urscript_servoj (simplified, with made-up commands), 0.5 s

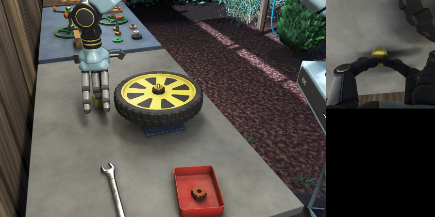R joints 21 51 22 82 -22 51 -97, 831 -98 45, -1 0 -100, -25 97 0, 11, tips 0 -18 158, 30 125 157, 0 16 161, -30 124 157. Torso joints 500. Camera 497 767 563, 10 -83 -54, -99 -12 0
servoj([0.3646, 0.8917, 0.3814, 1.4367, -0.3819, 0.8944, -1.6877])
rq_move(237)
set_thumb([0.000, -0.018, 0.158])
set_index([0.030, 0.125, 0.157])
set_middle([0.000, 0.016, 0.161])
set_ring([-0.030, 0.124, 0.157])
set_torso([0.500])

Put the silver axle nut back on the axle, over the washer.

servoj([0.3645, 0.8928, 0.3811, 1.4362, -0.3820, 0.8943, -1.6878])
rq_move(255)
set_thumb([0.000, -0.016, 0.156])
set_index([0.030, 0.115, 0.165])
set_middle([0.000, 0.010, 0.157])
set_ring([-0.030, 0.114, 0.165])
